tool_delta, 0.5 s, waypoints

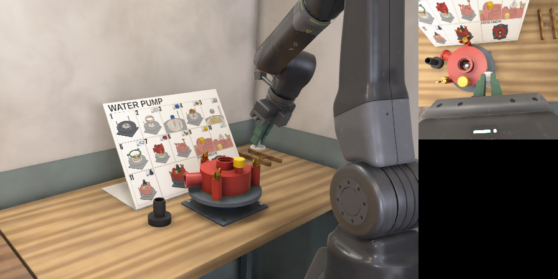R 133 295 1023, -31 89 34, 73 0 68, 10. Base. Camera 484, 0 28 96, 100 -1 0

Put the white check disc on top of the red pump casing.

R535429536503501494496
